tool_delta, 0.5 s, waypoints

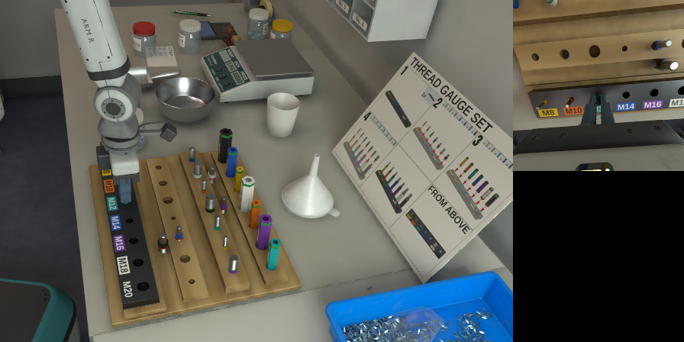R -185 728 787, 0 100 0, 31 0 -95, 7. Base. Camera 782, 7 63 77, 99 -10 0

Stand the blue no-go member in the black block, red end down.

R500500501500500500517 B500500500
